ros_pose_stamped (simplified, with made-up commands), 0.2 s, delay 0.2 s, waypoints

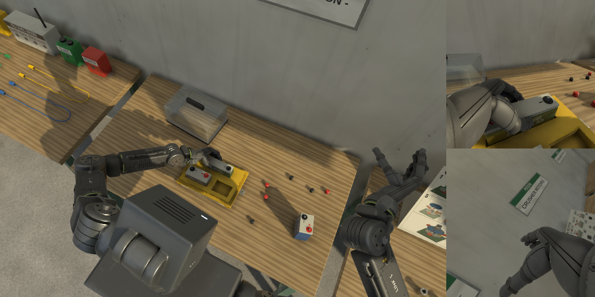R 496 -330 602, 89 43 13, 44 -90 -4, 81, tips 13 -10 103, 18 89 104, 3 90 105, -11 90 102, -24 88 86. L 531 149 64, 0 -67 -74, -100 3 -3, 29, tips 14 -18 105, 18 -59 106, 3 -59 105, -10 -58 102, -23 -74 92. Base. Camera 24 -142 1187, 45 23 -86, 46 -89 0
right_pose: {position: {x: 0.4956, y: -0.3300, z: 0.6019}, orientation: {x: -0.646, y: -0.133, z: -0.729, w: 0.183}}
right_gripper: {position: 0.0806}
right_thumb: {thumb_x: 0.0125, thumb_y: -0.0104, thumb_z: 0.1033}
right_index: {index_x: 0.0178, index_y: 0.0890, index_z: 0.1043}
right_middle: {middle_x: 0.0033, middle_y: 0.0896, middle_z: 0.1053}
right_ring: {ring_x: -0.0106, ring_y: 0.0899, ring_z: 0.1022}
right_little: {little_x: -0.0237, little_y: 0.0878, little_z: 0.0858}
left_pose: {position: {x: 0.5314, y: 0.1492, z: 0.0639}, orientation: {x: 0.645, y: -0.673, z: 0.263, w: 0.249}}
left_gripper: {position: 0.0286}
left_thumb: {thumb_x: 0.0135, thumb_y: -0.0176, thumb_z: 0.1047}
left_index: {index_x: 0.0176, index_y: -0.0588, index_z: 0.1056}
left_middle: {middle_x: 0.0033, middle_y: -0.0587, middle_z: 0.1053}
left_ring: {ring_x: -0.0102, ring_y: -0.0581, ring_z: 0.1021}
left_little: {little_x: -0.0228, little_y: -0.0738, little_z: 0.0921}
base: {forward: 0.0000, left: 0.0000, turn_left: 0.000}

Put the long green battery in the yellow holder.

right_pose: {position: {x: 0.4956, y: -0.3298, z: 0.6021}, orientation: {x: -0.646, y: -0.133, z: -0.729, w: 0.183}}
left_pose: {position: {x: 0.5314, y: 0.1492, z: 0.0604}, orientation: {x: 0.646, y: -0.672, z: 0.262, w: 0.249}}
left_gripper: {position: 0.0339}
left_thumb: {thumb_x: 0.0137, thumb_y: -0.0148, thumb_z: 0.1047}
left_index: {index_x: 0.0176, index_y: -0.0619, index_z: 0.1057}
left_middle: {middle_x: 0.0031, middle_y: -0.0620, middle_z: 0.1052}
left_ring: {ring_x: -0.0103, ring_y: -0.0613, ring_z: 0.1022}
left_little: {little_x: -0.0228, little_y: -0.0764, little_z: 0.0911}
base: {forward: 0.0001, left: 0.0002, turn_left: 0.000}
